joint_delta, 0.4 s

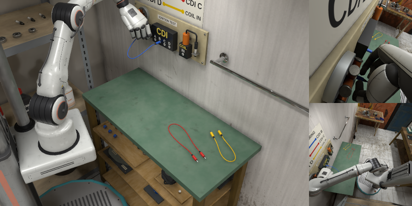R joints -47 35 63 -65 104 98, 620 406 282, 23 21 -95, 27 -95 -14, 6, tips 24 47 154, 25 87 156, 9 62 101, -14 57 89, -31 56 80. Torso joints 491. Base. Camera 67 -999 1049, 31 71 -63, 91 -41 -2

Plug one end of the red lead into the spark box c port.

R500497504500499501499t500500500i500500500m499500504r500500504l500500503 B500500500
